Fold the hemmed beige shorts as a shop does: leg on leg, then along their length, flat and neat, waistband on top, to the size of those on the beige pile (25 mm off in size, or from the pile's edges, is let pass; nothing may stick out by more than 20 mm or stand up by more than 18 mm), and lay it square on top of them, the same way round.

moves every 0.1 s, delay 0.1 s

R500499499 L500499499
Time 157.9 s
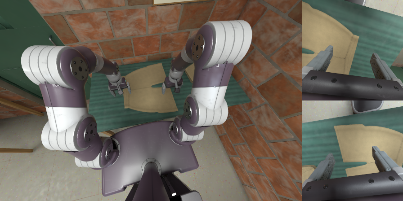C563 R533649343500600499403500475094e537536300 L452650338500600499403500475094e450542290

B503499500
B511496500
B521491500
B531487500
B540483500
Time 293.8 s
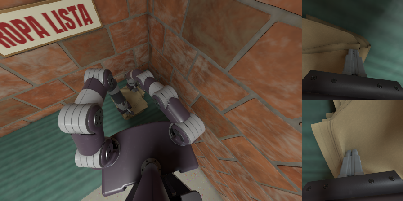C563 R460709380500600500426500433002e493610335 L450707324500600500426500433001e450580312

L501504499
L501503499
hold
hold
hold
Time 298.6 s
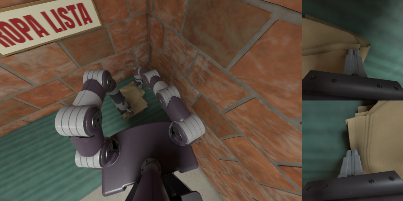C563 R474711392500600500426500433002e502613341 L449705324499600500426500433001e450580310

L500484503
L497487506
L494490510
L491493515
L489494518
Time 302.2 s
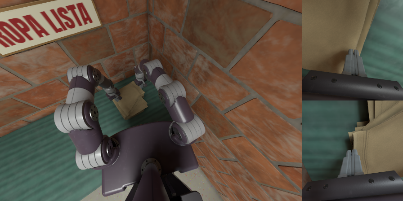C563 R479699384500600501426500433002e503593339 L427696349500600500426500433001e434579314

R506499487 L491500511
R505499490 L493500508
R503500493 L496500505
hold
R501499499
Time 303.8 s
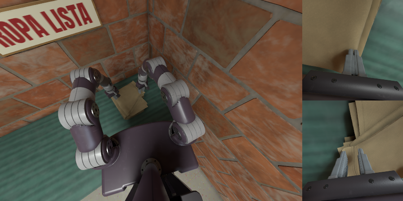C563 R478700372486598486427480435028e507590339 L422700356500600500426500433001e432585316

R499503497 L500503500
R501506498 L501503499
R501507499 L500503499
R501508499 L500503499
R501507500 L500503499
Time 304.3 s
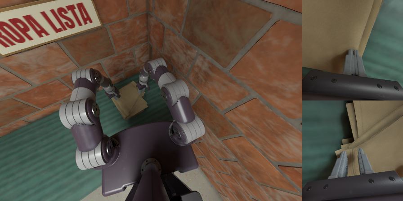C563 R477702371481597483428474436028e508593340 L422702356500600500426500433001e432587317

R502506500 L500503498
R503505501 L500503498
R503504501 L500503498
R503504501 L500502498
R504504501 L499502499
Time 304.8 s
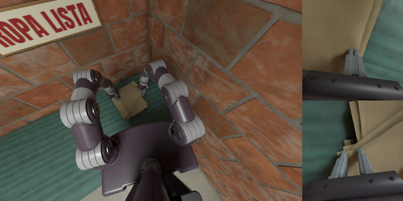C563 R478706372481597483428474436028e508596341 L422704355500600500426500433001e432588317

R504504502 L499503499
R503504502 L500503499
R502504501 L500503499
R502504500 L500503498
R502505500 L500503498
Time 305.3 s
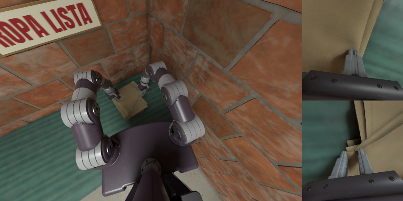C563 R480709373481597483428474436028e509599342 L422706355500600500426500433001e431590318

R502505500 L500503499
L500503499
hold
hold
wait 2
R500503498498500502500
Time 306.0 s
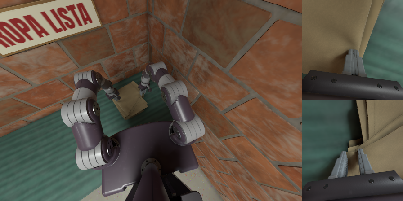C563 R480710374481597483428474436028e509600342 L421707355500600500426500433001e431591318

R500503498496500504500
R500503498495500505500
R500503498495499505500
hold
R500502498498500501500 L500500499
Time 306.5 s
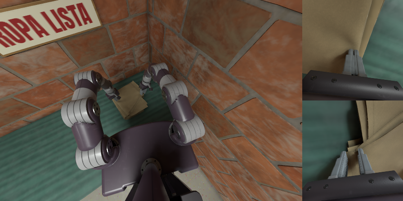C563 R480710374474594477431465437028e512603344 L421707355500600500426500433001e430591318

R500500498 L500494500
R500496498 L500489501
R500491498 L500486501
R499487499 L500486501
R499486500 L498489502
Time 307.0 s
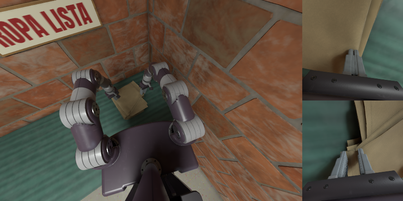C563 R480707373474593476430464438028e513602344 L421702355500600500426500433001e431588317

R498488501 L495491504
R495490503 L492492508
R492491506 L490493510
R490493507 L489495511
R490495507 L489497511
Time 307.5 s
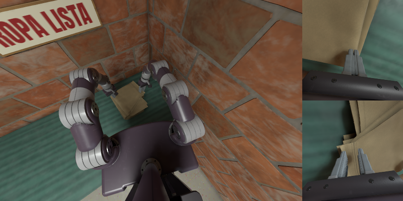C563 R477702376474593476430464438028e512599343 L417698360500600500425500433001e430586317

R491497507 L490500512
R493500505 L491502512
R493502505 L492505510
R494503505 L493506509
R495504504 L495506506
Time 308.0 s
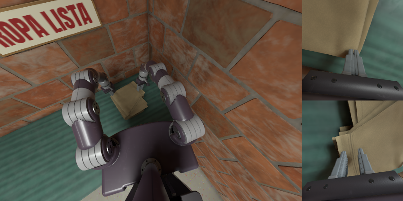C563 R473702380474593476430464438028e510603344 L412700366500600500425500433001e427592319

R498506502 L498505502
R501507501e499506505 L499505499
R503507500e500507504 L499505498e499504502
R503508501 L499504498
R503508501 L499505498
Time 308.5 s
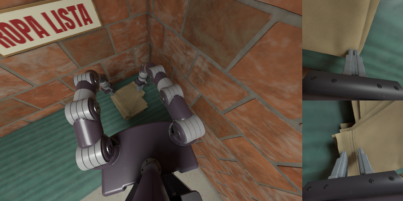C563 R472707381474593476431464438028e509609345 L411704367500600500426500433001e426596320

R503507500 L500505498
R503507500 L500505498
R503506500 L500506498
R503507500 L500506499
R502506499
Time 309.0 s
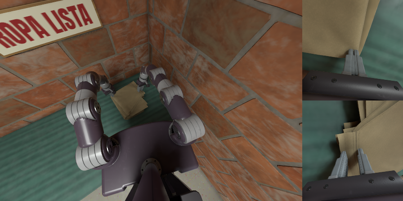C563 R473710383473593476431464438028e510613346 L410707367500600500425500433001e425599321

L500501500
hold
hold
R501500498
R502495498
R502491498
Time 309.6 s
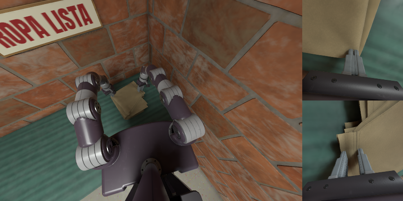C563 R473710383473593476431464438028e510613346 L410708367500600500425500433001e425600321

R501487499
R501486499501500499500
R501485498503500498497
R499486494504500496500
R495487489505500494494
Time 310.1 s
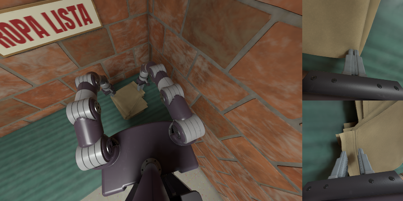C563 R474704382475594478430467437027e509605345 L410708367500600500425500433001e425600321

R491487481505500493495
R487488472505500493494
R484489464506500493494
R482490459506500493495
R481492458506500493495
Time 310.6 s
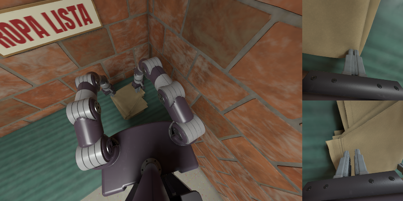C563 R468698371486598488427482434014e501589337 L410708367500600500425500433001e425600321

R481495460506500493497
R483498463505500493500 L501500499
R484500465504500494500
R484501466502500496500
R484500467
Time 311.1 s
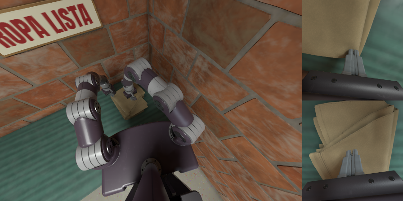C563 R459696350499600499426499433003e488580323 L410708367500600500425500433001e425600321

R485501469500500500500
R486502471
R488503473
R489503476
R490502479
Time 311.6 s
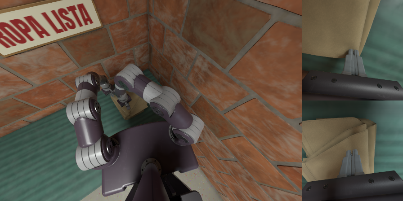C563 R451697334500600501425501433003e481579313 L410708367500600500425500433001e425600321

R492502483
R496501490
hold
hold
hold
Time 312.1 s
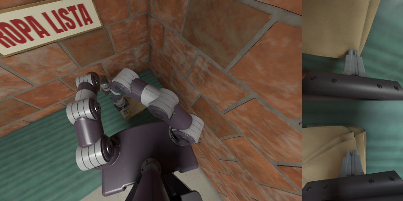C563 R447698327500600501426501433003e478580309 L410708367500600500425500433001e425600321

hold
hold
hold
R501500500
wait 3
R501504499
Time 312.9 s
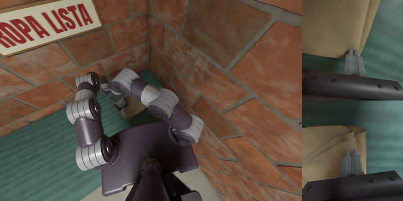C563 R447699328500600500426500433003e478580309 L410708367500600500425500433001e425600321

R501509499
R501511499
R500510499 L501501499
R500510499
R500509499
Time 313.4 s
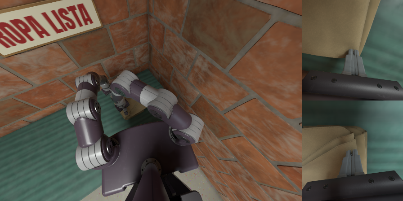C563 R447703327500600500426500433003e477584310 L410708367500600500425500433001e425600321

R499507499
R500506499
R500506499500500500497
R500506499 L501501499
R501506499500500501506
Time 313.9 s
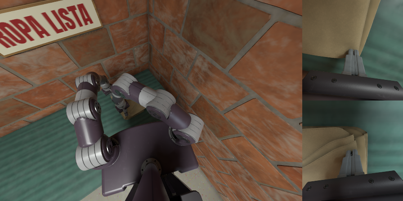C563 R447708327500600500426500433000e475588310 L410708367500600500425500433001e425600321

R501505499
R501504499500500500500
R500503499 L500501499
R499503498 L499501498
R498503497 L499501498
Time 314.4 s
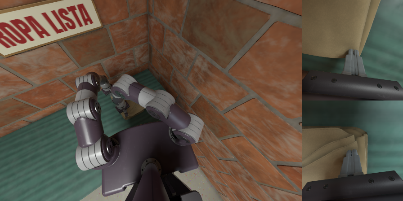C563 R446709327500600500426500433001e475590310 L410708367500600500425500433001e425600321

R498503497 L499501498
R497503497 L498501498
R497503497 L498501498
R497503497 L498501498
R497502497 L498501497
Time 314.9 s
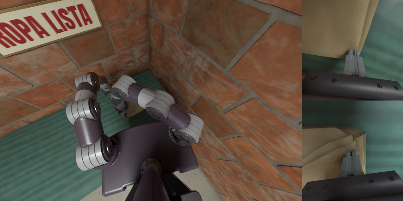C563 R445709326500600500425500433002e474590309 L409708367500600500425500433002e424600321

R497502497 L498501497
R497502497 L498501498
L498501498
R499502498
hold
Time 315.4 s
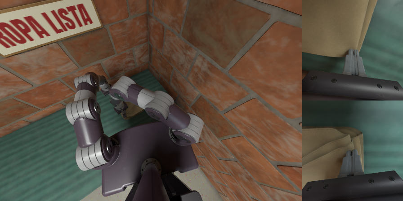C563 R443709325500600501426501433002e473590308 L408708367500600500425501433001e424600321

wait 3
R499502498
R498502498 L499502497
R498502497 L498502497
R498502497 L498502497
R497502497 L498502497
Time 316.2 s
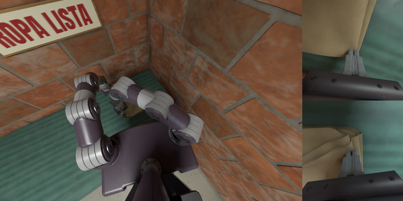C563 R443709325500600501426501433003e473591308 L408708366500600500425501433001e423600321

R497503497 L498502497
R498503497 L498502497
R498502497 L498502497
R499502497
R499502497 L500501498
